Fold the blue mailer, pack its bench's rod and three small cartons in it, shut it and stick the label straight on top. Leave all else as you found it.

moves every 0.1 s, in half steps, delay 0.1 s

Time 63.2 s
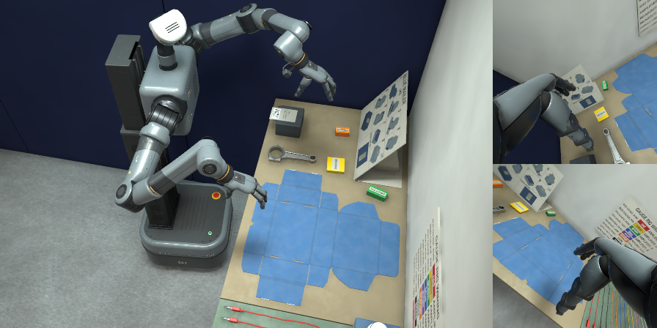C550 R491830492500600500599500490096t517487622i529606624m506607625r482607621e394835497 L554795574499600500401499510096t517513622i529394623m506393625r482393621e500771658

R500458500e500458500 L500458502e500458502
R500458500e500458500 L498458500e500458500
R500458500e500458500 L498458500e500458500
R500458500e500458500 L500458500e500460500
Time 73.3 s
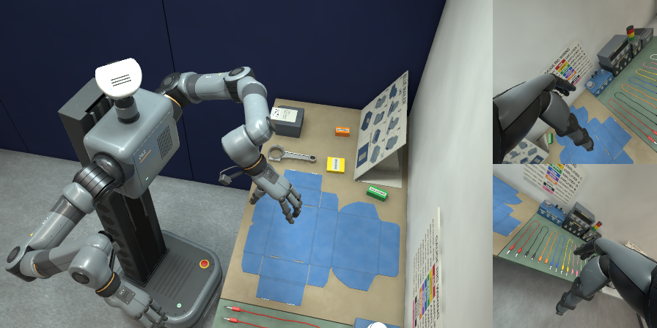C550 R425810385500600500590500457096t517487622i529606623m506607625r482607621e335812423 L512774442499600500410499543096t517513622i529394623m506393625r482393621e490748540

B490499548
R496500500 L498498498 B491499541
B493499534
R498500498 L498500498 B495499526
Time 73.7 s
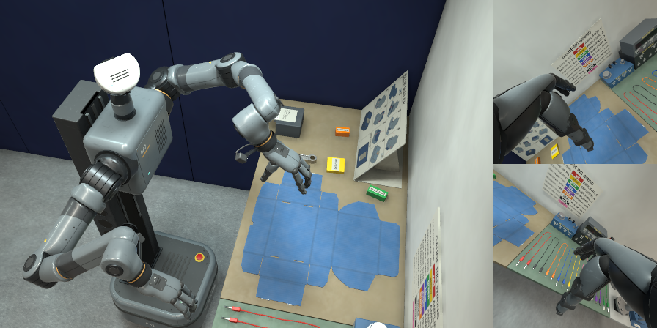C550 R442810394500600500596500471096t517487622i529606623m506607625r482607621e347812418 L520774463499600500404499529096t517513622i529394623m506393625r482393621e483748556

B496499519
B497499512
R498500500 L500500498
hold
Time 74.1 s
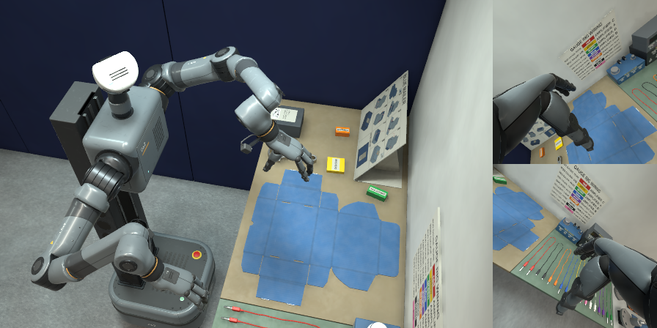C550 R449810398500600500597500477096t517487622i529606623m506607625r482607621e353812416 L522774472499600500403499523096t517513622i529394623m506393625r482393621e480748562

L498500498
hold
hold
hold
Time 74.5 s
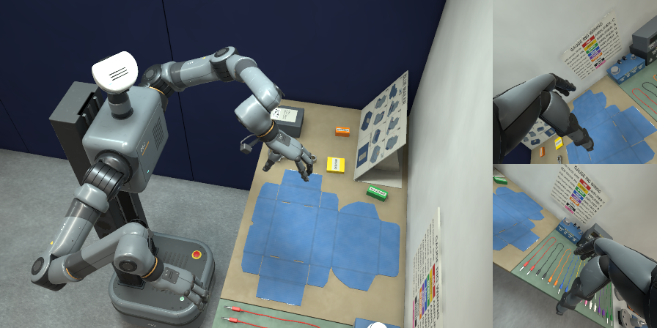C550 R448810398500600500597500477096t517487622i529606623m506607625r482607621e352812416 L522774471499600500403499523096t517513622i529394623m506393625r482393621e480748562

B500500500
L498500498498500500500
L494504492494500504500
L490508484488500508500
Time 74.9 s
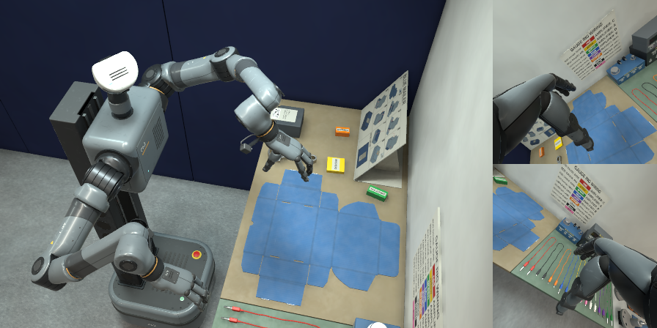C550 R448810398500600500597500477096t517487622i529606623m506607625r482607621e353812416 L522774471499600499403499523096t517513622i529394623m506393625r482393621e480748562

L482512472478498514500
L472512462470496522500e510518506
L464510452462496528500e512522508
L456506446454494536500e516528510
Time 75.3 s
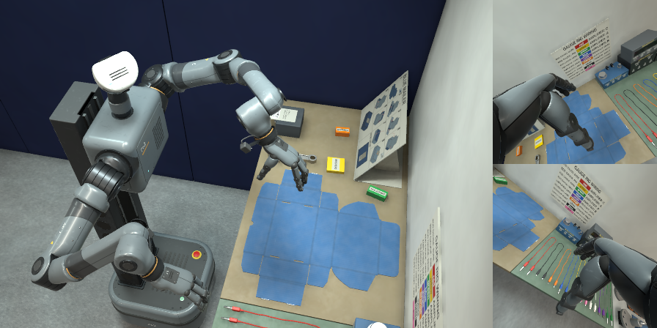C550 R449810398500600500597500477096t517487622i529606623m506607625r482607621e352812416 L516777463487597481403491522096t517513622i529394623m506393625r482393621e481751563

L450498442446490546500e518536514
L446484442440484558500e520542516
L444466444438480568500e520550514
L450448452436478580500e520554518
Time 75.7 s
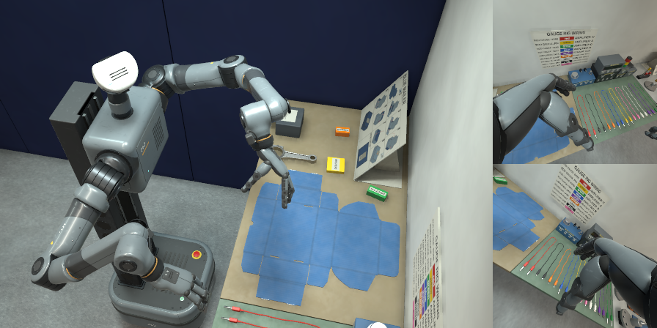C550 R448810398500600500597500477096t517487622i529606623m506607625r482607621e352813416 L504774449459571443409465522096t517513622i529394623m506393625r482393621e485759565

L460432462433474592500e518556524
L478414478433470606500e518566524
L502402498435470618500e516570524
L530398520437472630500e512572530
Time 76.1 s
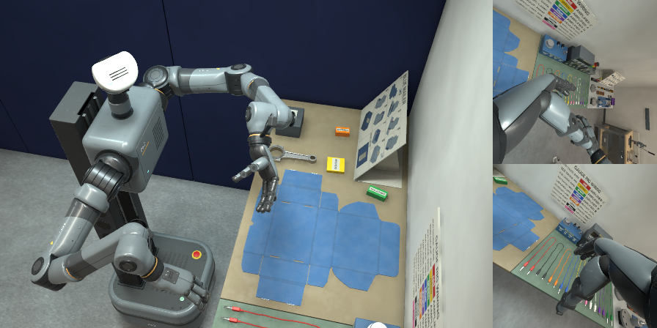C550 R448810398500600500597500477096t517487622i529606623m506607625r482607621e352812416 L497756441449500414444424533096t517513622i529394623m506393625r482393621e489770569

L562402542439474640500e508576532
L592416561441478648500e504580530
L620438581441482654500e500578534
L639470597441488658500e494582536
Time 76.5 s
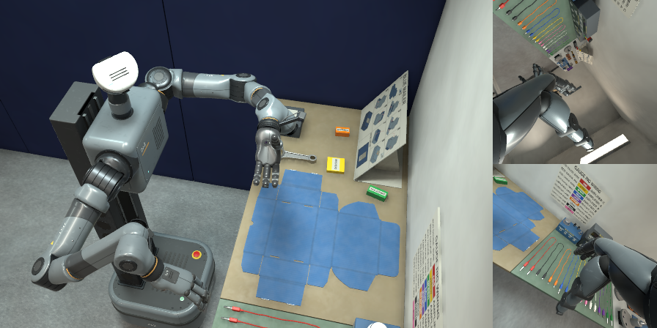C550 R448810398500600500597500477096t517487622i529606623m506607625r482607621e353813416 L514734451505434425521427565096t517513622i529394623m506393625r482393621e491785575

L649506609439492660500e490580536
L649542615437496658500
L643574615435498656500
L629604613433500654500
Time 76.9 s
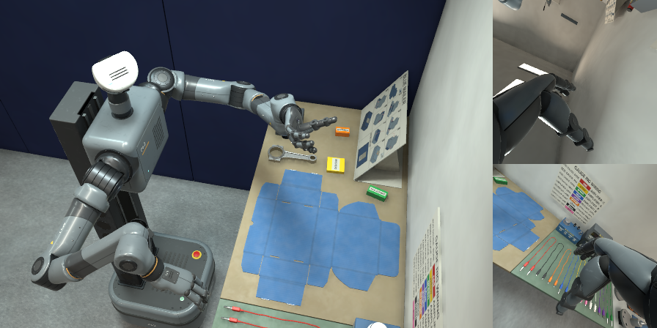C550 R448810398500600500597500477096t517487622i529606623m506607625r482607621e352812416 L548739475580461454555516582096t517513622i529394623m506393625r482393621e489801584

L609626609431498648500e472572534
L585642602431496642500e468568534
L563648596431494634500e466564534
L540650586435490626500e464558532
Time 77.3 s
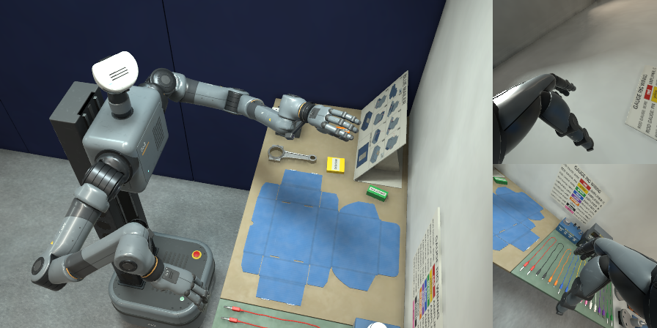C550 R449810398500600500597500477096t517487622i529606623m506607625r482607621e352812416 L569769497582535455493585553096t517513622i529394623m506393625r482393621e483816591

L520646576439488618500e464552530
L506652568453484606500e464544532
L508700574500478584500e468532538
L504740590542478566500
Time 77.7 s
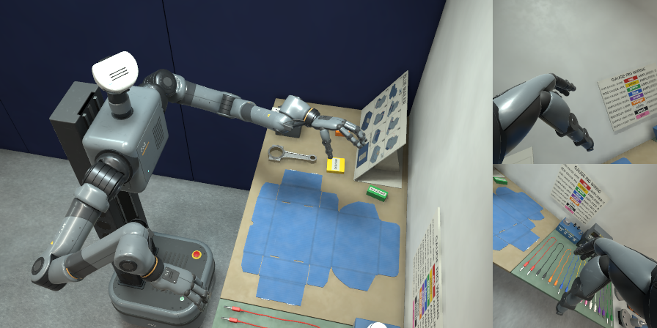C550 R448810398500600500597500477096t517487622i529606623m506607625r482607621e353813416 L572804513543569442423562517096t517513622i529394623m506393625r482393621e475827598

L491742604560484554500
L473712608556490548500
L461674602548494542500
L456638590542496536500
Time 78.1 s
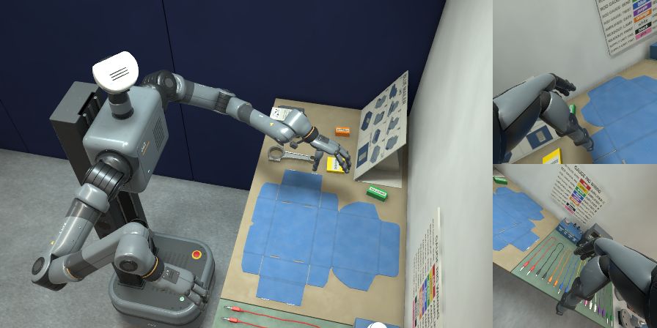C550 R449810398500600500597500477096t517487622i529606623m506607625r482607621e353813416 L567854536513597478405519524096t517513622i529394623m506393625r482393621e469831608

L460604576534496530500
L468574558524498524500
L478548538516498516500
L488522518
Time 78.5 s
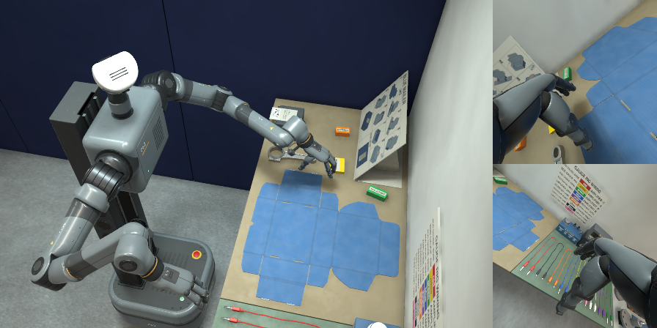C550 R448810398500600500597500477096t517487622i529606623m506607625r482607621e353813416 L558875552493600500403493523096t517513622i529394623m506393625r482393621e466831613

L496506506502500502500
hold
hold
L500498498
hold
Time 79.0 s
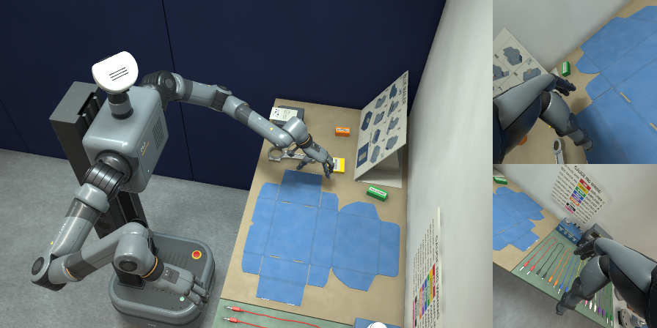C550 R448810398500600500597500477096t517487622i529606623m506607625r482607621e353813416 L557876554491600502403491523096t517513622i529394623m506393625r482393621e465831613

hold
L500498498
hold
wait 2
R532522526500500502500 L500524500
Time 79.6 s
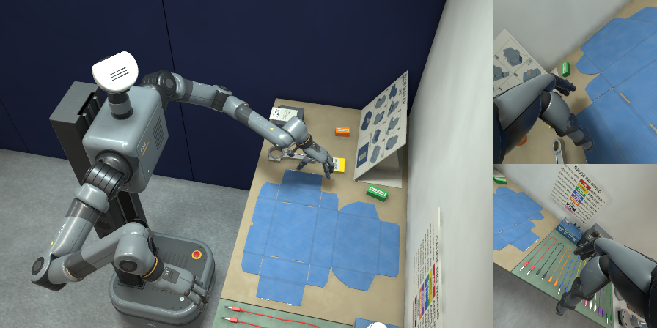C550 R448810398500600500597500477096t517487622i529606623m506607625r482607621e353813416 L557876553491600502403491523096t517513622i529394623m506393625r482393621e466831613

R566542550500500504500 L500544500
R582550560500500504500 L500536502
R584552562502500504500 L502514502
R582552564
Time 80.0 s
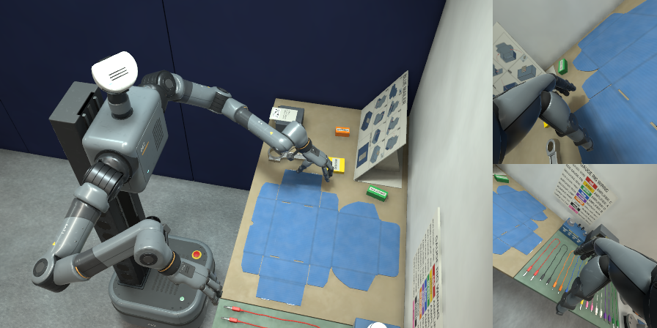C550 R459817406497600500597503477096t517487622i529606623m506607625r482607621e356808413 L557882553491600502403491523096t517513622i529394623m506393625r482393621e465833612

R580550562500500502500
R582550562500500502500
R582550562502500502500
R574548554e576450482
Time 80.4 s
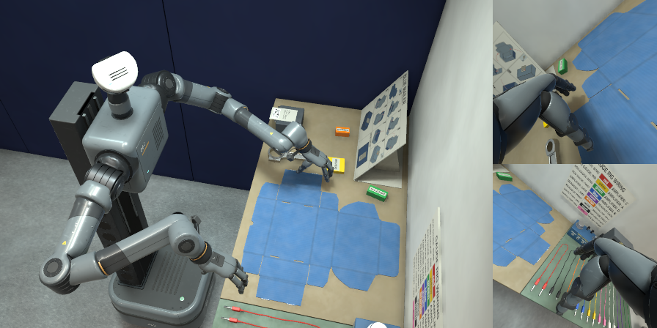C550 R476828420493600501597507477096t517487622i529606623m506607625r482607621e369796406 L557882553492600502403491523096t517513622i529394623m506393625r482393621e465833612

R566544544502502500500e578522490
R566550540e584570498
R572564538
R574576532500500500500
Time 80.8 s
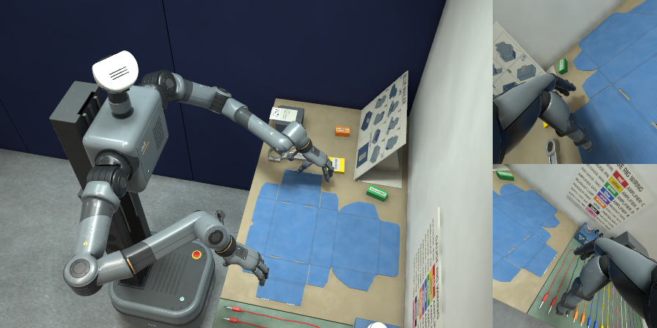C550 R491838430491600502597509476096t517487622i529606623m506607625r482607621e386796403 L557882554492600502403491523096t517513622i529394623m506393625r482393621e465833612

R574582526
R574584522
R572586520
R570586518
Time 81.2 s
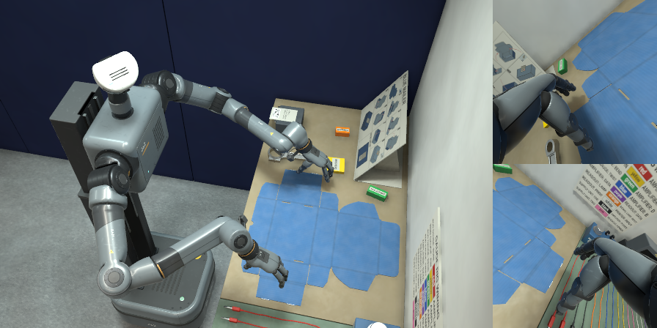C550 R507855436490600502597510476096t517487622i529606623m506607625r482607621e402812408 L557882554492600502403491523096t517513622i529394623m506393625r482393621e465833612

R570586518
R572586518
R572586518
R554566514
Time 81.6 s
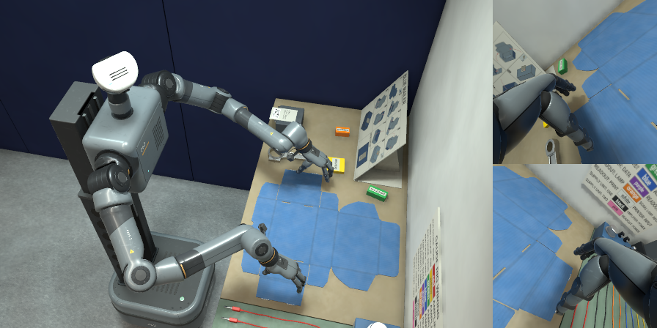C550 R522874440491600502597510477096t517487622i529606623m506607625r482607621e416822417 L557882553492600502403491523096t517513622i529394623m506393625r482393621e465833612

R526532508
hold
hold
hold
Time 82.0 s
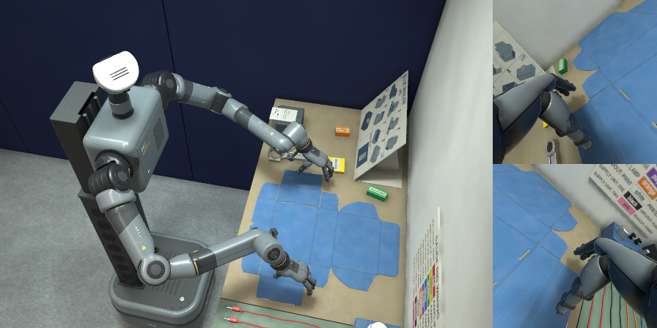C550 R529882442491600502597509477096t517487622i529606623m506607625r482607621e422826423 L557882554491600502403491523096t517513622i529394623m506393625r482393621e465833612

L500500500
hold
L500502502
hold
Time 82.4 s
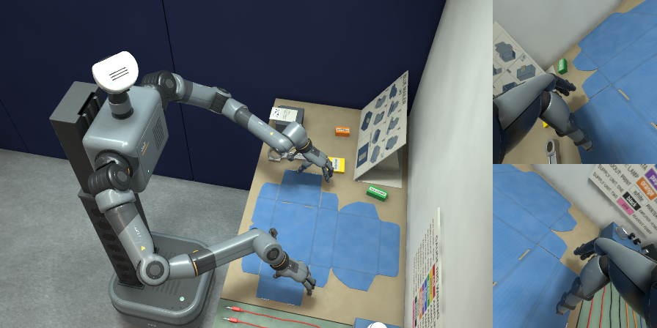C550 R529882442492600502597509476096t517487622i529606623m506607625r482607621e422826423 L557882553491600502403491523096t517513622i529394623m506393625r482393621e465833612

hold
hold
Rt514507501
Rt515514503
